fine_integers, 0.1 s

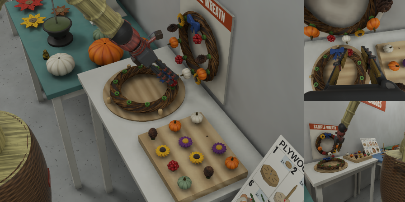R 661 284 106, 58 9 -81, 15 -99 0, 47. Base. Camera 399 -929 1151, 12 71 -69, 98 -19 -3
66128,28381,10631,-29353,-2280,-9572,4744,0,0,0

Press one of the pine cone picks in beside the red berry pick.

63669,23594,10427,-29801,-912,-9468,4746,1,4,2
